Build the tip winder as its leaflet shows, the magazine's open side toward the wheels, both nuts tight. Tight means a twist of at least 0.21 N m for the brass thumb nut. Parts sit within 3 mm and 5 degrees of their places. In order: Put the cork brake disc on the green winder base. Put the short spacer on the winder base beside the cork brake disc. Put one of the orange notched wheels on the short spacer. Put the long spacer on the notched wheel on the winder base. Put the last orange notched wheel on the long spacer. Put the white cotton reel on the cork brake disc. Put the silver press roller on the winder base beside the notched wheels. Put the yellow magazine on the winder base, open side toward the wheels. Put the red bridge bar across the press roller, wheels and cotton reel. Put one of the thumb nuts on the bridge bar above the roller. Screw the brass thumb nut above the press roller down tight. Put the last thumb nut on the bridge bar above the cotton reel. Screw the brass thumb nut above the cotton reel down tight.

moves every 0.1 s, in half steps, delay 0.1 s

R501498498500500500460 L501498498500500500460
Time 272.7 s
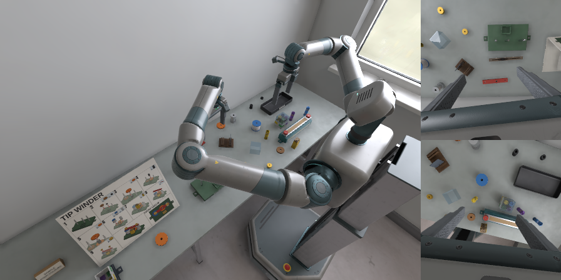C551 R593707494500600500569500572128e669654529 L498706432500600500431500428128e480650349

R500504512500504500460 L513502501500496500460
R501512531500508500460 L534508505500488500460
R500526562500516500460 L563518510500478500500
R500540590500522500463 L591528517500468500500
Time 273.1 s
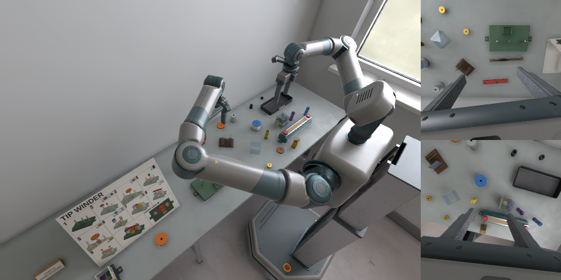C551 R593708496500600500571500571069e669654529 L500707432500600500433500426120e480650350

R499550612500528500500 L614536521500460500467
R499556628500530500500 L629540524500454500500e516488569
R498558634502532501500 L636542524500450500500e522482579
R497560639502534501500 L640542524501448498500e529480587
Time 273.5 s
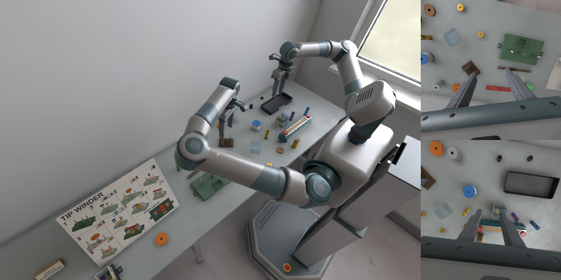C551 R592716513500600499580501560047e674660530 L517712436499600500450500413071e481649357

R499560640502534501500 L640542524501448498500e534482595
R499560640503536499500 L640544524501448498500e540484601
R498560637503534499500 L640544524501448498500e546486606
R497558631504534500500 L640544524501448498500e553486610
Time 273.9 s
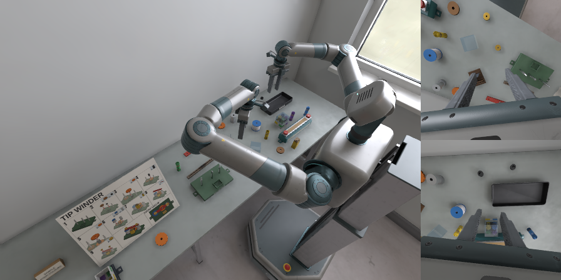C551 R592725534500600498589500545047e676666531 L538719440499600500475500403071e486645371

R497550615503528502500 L640544524501448498500e561486612
R497540595503524502500 L640544524501448498500
R498528565502516501500 L640544524501448498500
R497514537 L640542524501448498500
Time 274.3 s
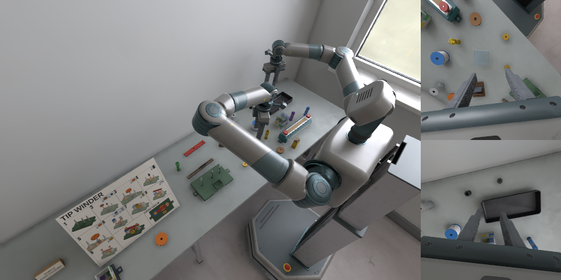C551 R591733551500600499595501531047e675670532 L559726445499600500502500400071e495642388

L639544523501448498500
R500498504503502499500 L639544523501448498500
L639548523501450498500e605502607
L634556523501452498500
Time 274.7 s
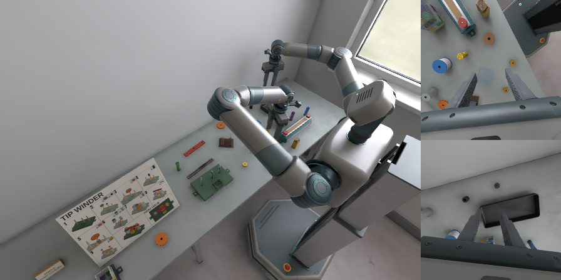C551 R591734555500600499596500528047e673671532 L580733449500600500529500404071e508641406

L615574519502458501500
L589600513503468499500
L558620507503478499500
R498498496 L533628503
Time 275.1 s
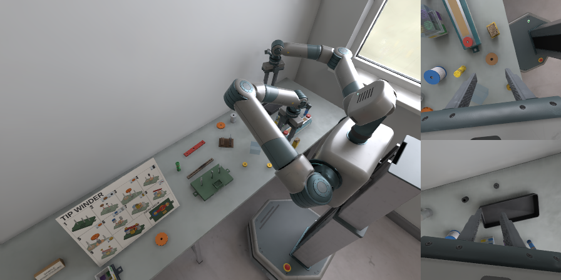C551 R591734555500600500596500528047e673671532 L597745452499600500549500413071e524643421

L514618499501494498500
L506600497
L504570498
L502540497
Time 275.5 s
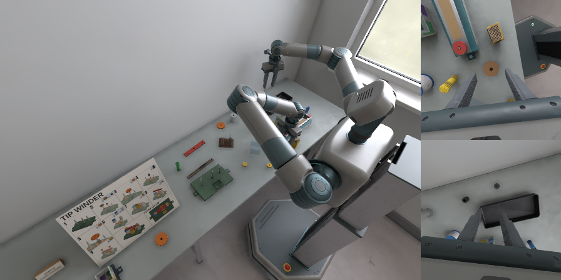C551 R591734555500600500596500528047e673671532 L600763453500600500552500415071e528655428

hold
hold
hold
hold
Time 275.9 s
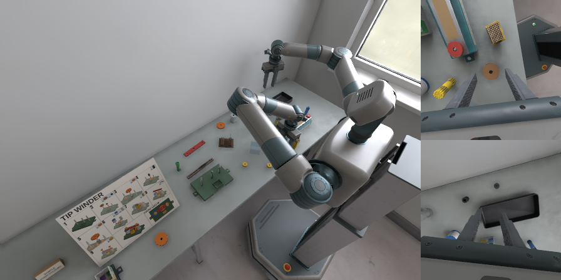C551 R591734555500600500596500528047e673671532 L600766453500600500552500415071e529659430

hold
hold
R500496496
R499494493 L500496496
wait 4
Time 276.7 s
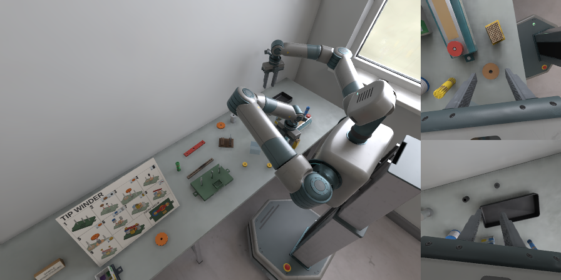C551 R591734555500600500596500528047e673671532 L600766452500600500552500415071e529659430

L499518497e504510505
L499536497
L501546498
L501542498
L501530498
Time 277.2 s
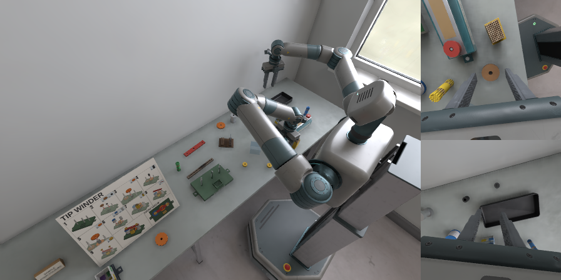C551 R591734555500600500596500528047e673671532 L600770452500600500552500415071e529661430

hold
hold
L499500497500500500469
hold
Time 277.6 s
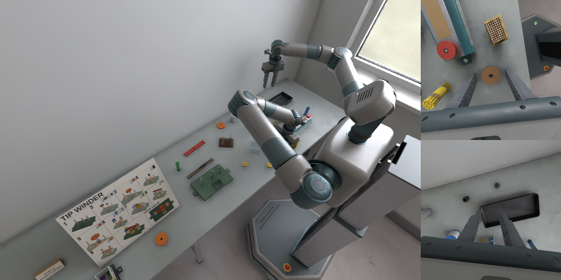C551 R591734555500600500596500528047e673671532 L600774453500600500552500415071e530664431

hold
hold
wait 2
L501476498
L501450498
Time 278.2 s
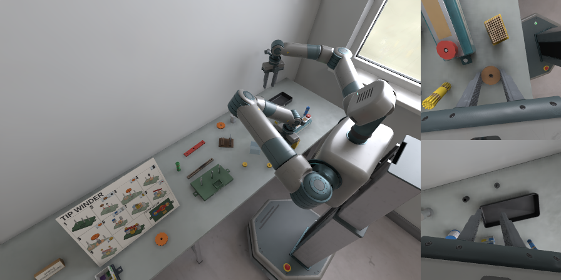C551 R591734555500600500596500528047e673671532 L600774453500600500552500415046e530664431

L501416498
L499390497
L496368495e486412464
L489360491
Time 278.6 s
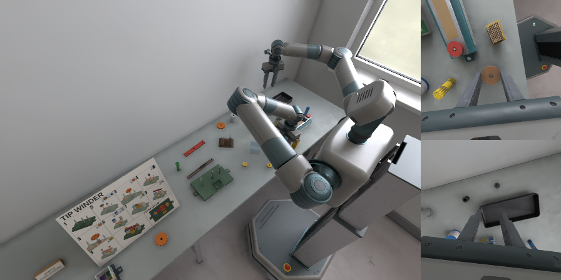C551 R591734555500600500596500528047e673671532 L600764453500600500552500415046e529657429

L466366479
L440386464
L408422448
L384456437
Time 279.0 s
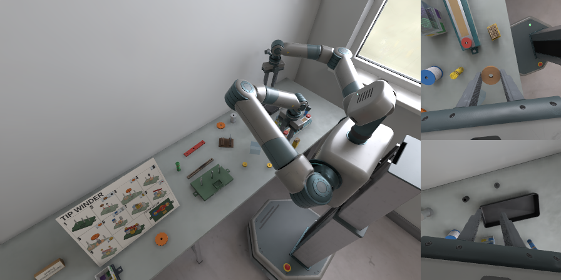C551 R591734555500600500596500528047e673671532 L596744451500600500552500415046e524644421

L370480429e391490392
L367492427e393498384
L367496427e397502377
L368498425e401510371
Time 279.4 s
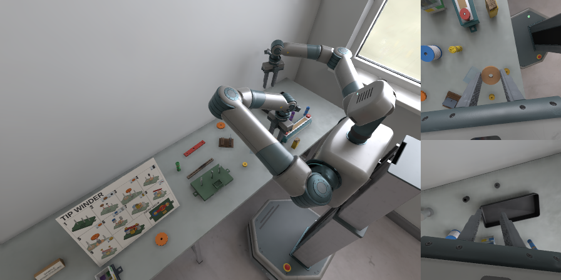C551 R591734555500600500596500528047e673671532 L578739441501600500552500415046e508640405

L365500426e406514362
L365500426e412518354
L365500426e422524350
L365500426e432524344
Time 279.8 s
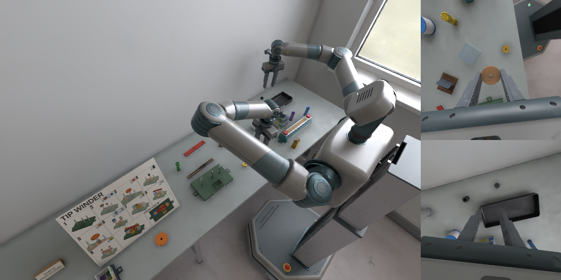C551 R591734555500600500596500528047e673671532 L558739431501600500552500415046e493642384

L365498426e441526340
L365498426e451528339
L365498426e460532339
L367498427e469534343
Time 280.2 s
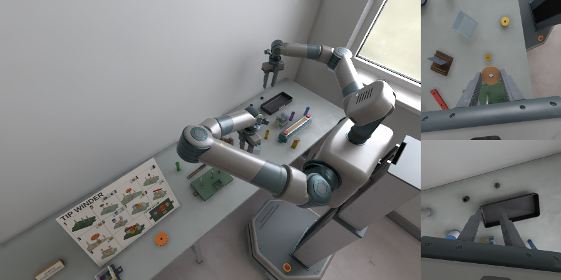C551 R591734555500600500596500528047e673671532 L537739420501600500552500415046e483645359

L365500426e480536349
R501498498 L367500427e489536356
L365500426e497536363
L367500427e503538373
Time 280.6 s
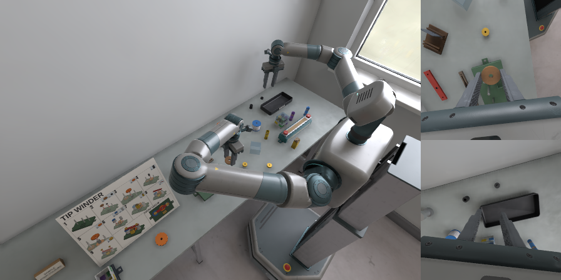C551 R591734554500600500596500528047e673671532 L517739409501600500552500415046e479651335

L365498426e509536383
L367498427e512536394
L374500431e513532411
L386502438
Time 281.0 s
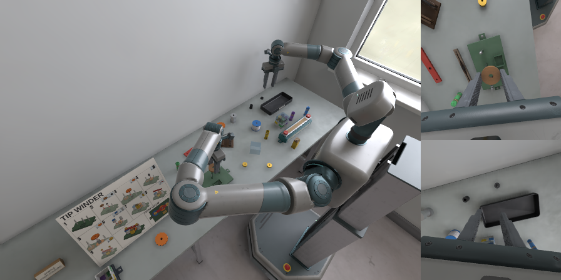C551 R591734554500600500596500528047e673671532 L496739398501600500552500415046e480656316

L412510453
L436516466
L463516479
hold
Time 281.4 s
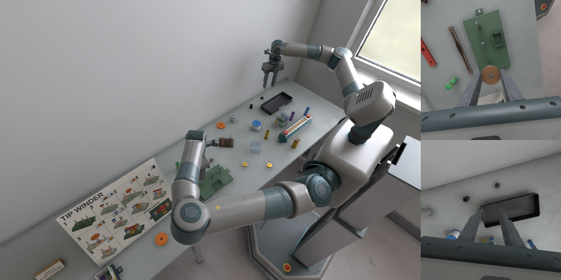C551 R591734554500600500596500528047e673671532 L481740390501600500552500415046e482661306

hold
hold
hold
hold
hold
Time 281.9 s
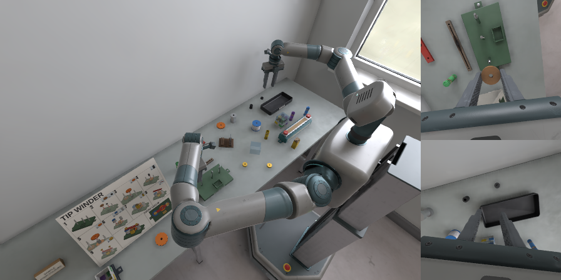C551 R591734554500600500596500528047e673671532 L478741389500600500552500415046e482662305

hold
hold
L504498500
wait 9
L507500504
L514502508
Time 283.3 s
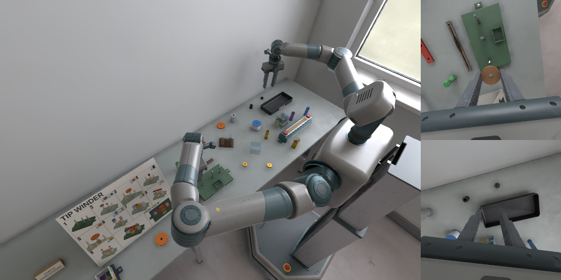C551 R591734554500600500596500528047e673671532 L479741389500600500552500415046e482662305

L523506513
L528510516
L525516512
L520522509
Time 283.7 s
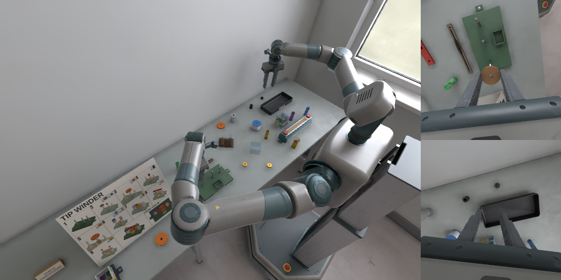C551 R591734554500600500596500528047e673671532 L481742391500600500552500415046e481662307

L513530505
L505536503
L503540499e495508509
L501542498
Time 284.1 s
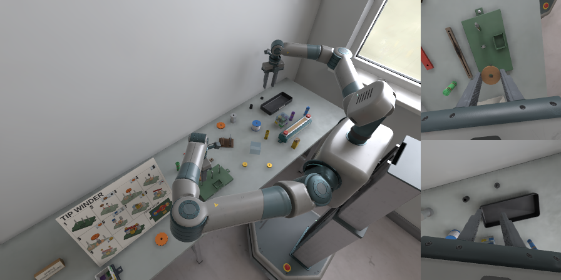C551 R591734554500600500596500528047e673671532 L483746392500600500552500415046e481663309

L501540498
L501536498
L503526499
hold
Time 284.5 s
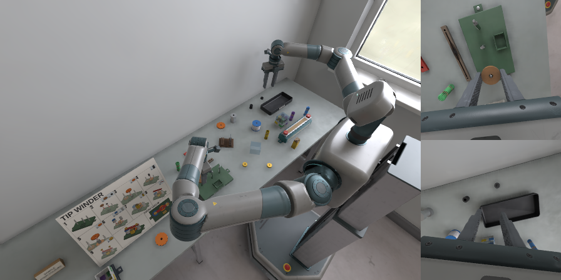C551 R591734554500600500596500528047e673671532 L483753392500600500552500415046e480664310

hold
hold
hold
L501518498
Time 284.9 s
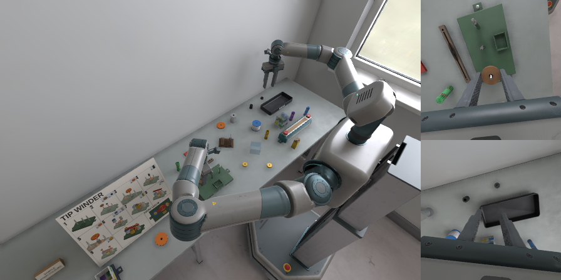C551 R591734554500600500596500528047e673671532 L483755392500600500552500415046e480665310

L501538498
L501562498
L501574498
L501568498
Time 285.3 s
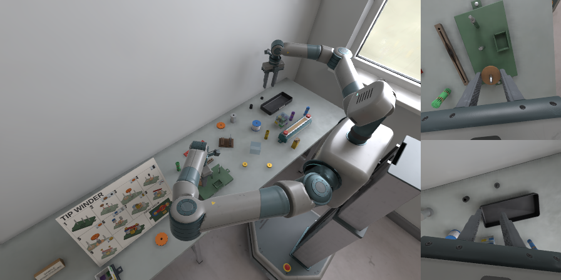C551 R591734554500600500596500528047e673671532 L483761392500600500552500415046e479667311

L503554499
L503532499
L503514499502500501514
hold
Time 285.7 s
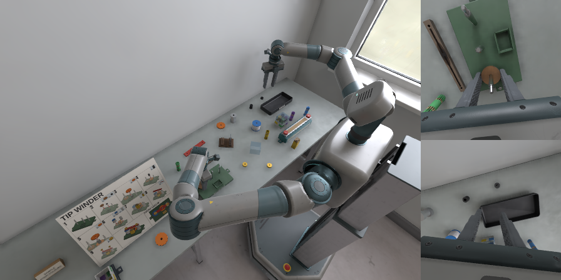C551 R591734554500600500596500528047e673671532 L483769392500600500552500415046e478671313

hold
hold
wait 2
R500504521 L500478500e501484503
R499512546 L501452498
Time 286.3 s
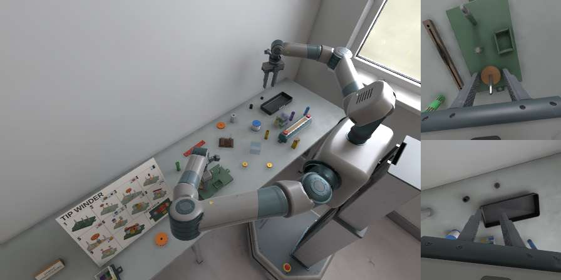C551 R591734555500600500596500528047e673671532 L483769392500600500552500415060e478672312

R496524580e464510503 L500418500
R496538601e452514503 L503392499
R495570591e455526502 L501372503500498500500
R498604568502500501500 L499362506500496500500
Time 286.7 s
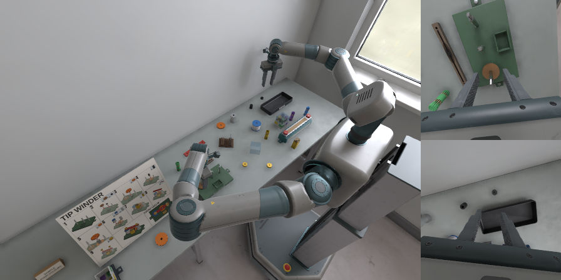C551 R590737564500600499596500528047e669672532 L483760392500600500552500415060e479667311

R499628538 L493364524498486499500
R501634519 L487372543498474499500
R502618508 L481386565498464499500e498438565
R502596501 L476400579500456500522e498438581
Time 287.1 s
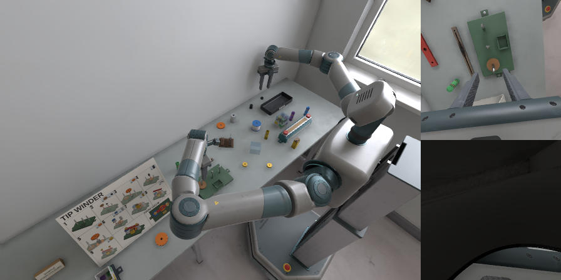C551 R590754572500600499596500528047e665679533 L482740395500600500557500418060e481659311

R503562499 L474408586500452500500
L473412588500450500500
L472412590500450500500
L472414590502450501500
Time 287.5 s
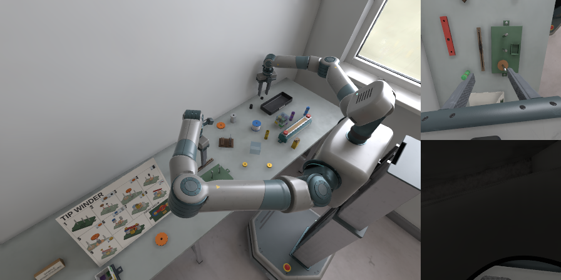C551 R590766573500600500596500528047e664685533 L478725408500600500575500433082e480650323

L472414590502450501500
L472414590502450501500
L474416586499452502500e520452599
L475422580499454502500e522456595
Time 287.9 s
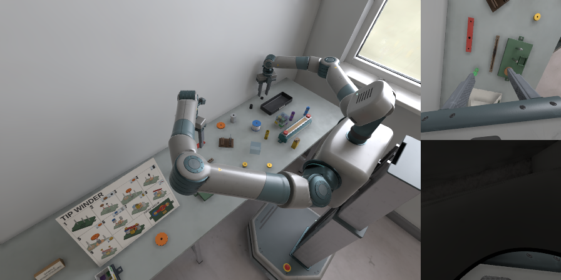C551 R590767573500600500596500528047e664685533 L474712421501600500589499455082e482643336

L480434569501462503500e522462583
L484446553502468501500
L490464534
hold
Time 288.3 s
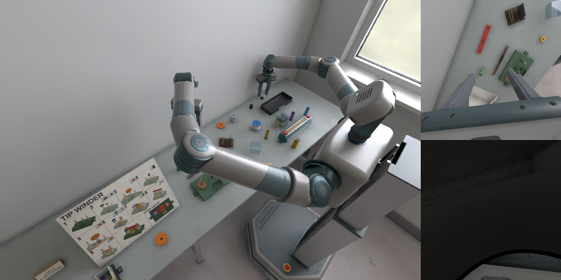C551 R590767573500600500596500528047e664685533 L470702433500600499597500476082e485637349

hold
hold
hold
hold
hold
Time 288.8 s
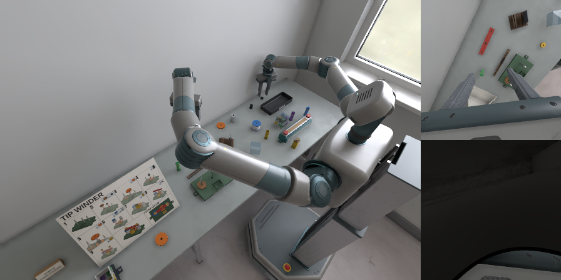C551 R590767573500600500596500528047e665685533 L469700435500600500598500480082e486636351

L499500497
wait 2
R498514495 L500500496
R498532492
R498542492
R498540495
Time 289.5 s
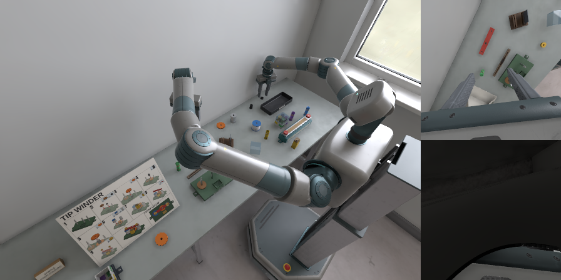C551 R590769572500600500596500528047e664686533 L469700435500600500598500480082e485636351

R500526496
R502514497
hold
R501500498500500500468
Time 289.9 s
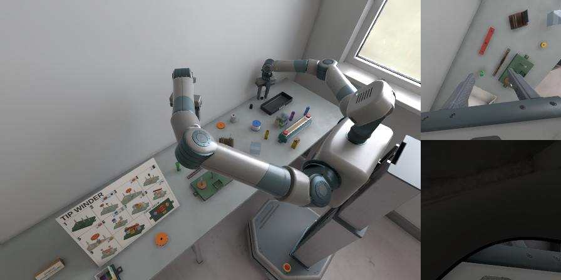C551 R590774572500600500596500528047e664688533 L469700435500600500598500480082e485636351

R501498498
hold
hold
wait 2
R501476498 L501482498
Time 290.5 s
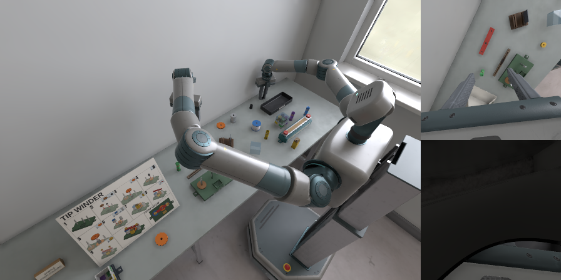C551 R590774572500600500596500528021e663688533 L469700435500600500598500480082e485636351

R501450498 L501468498
R501416498 L501466498
R501390498
R500370496
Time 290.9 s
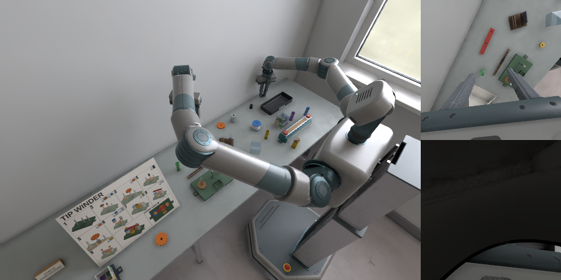C551 R590767572500600500596500528021e664686533 L469696435500600500598500480082e486635351

R498358492e496436500
R491364472
R479380447
R466418414
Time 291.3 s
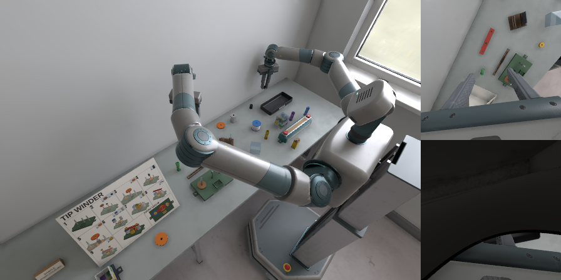C551 R589747571500600500596500528021e666677533 L469696435500600500598500480082e486634351

R455452389500502500500
R451480376
R451492376
R458496391e473492499
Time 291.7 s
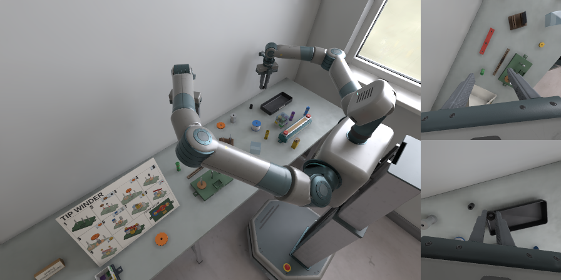C551 R582739555500600501596500527021e665672533 L469696435500600500598500480082e486634351

R465498411
R478498442
hold
hold
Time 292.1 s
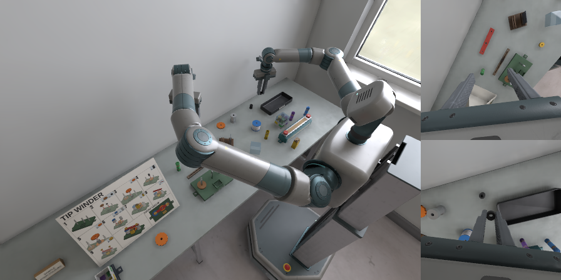C551 R577739542500600500596500527021e662671532 L469696435500600500598500480082e486634351

hold
hold
R501498498500502500500
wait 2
R501498498500500500500
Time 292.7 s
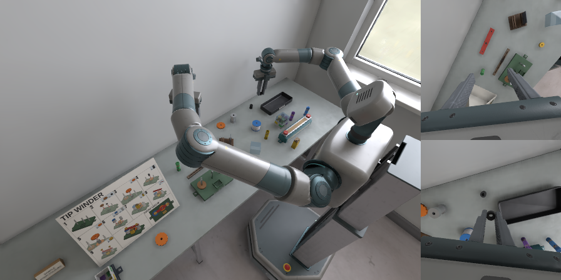C551 R577739541500600500596500527021e662671532 L469696435500600500598500480082e486634351

B500501501
B499507509
B497519524
B494533541
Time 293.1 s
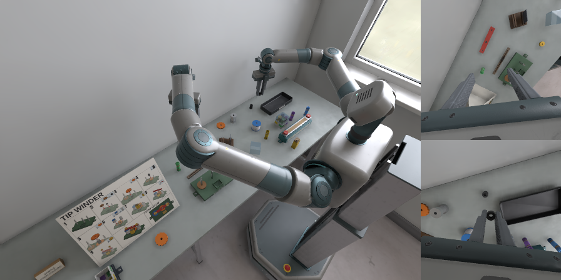C551 R574739540499600499596501528021e660671532 L468695432500600500598500482082e486634350

B492545555
B490553565
B489557571
B488556572
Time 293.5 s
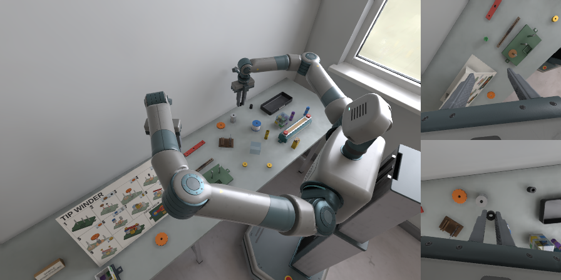C551 R536739510500600500590500543021e627671519 L449696386500600500600500498082e481634313

B489552567
B490545557
B493535544
B496521529
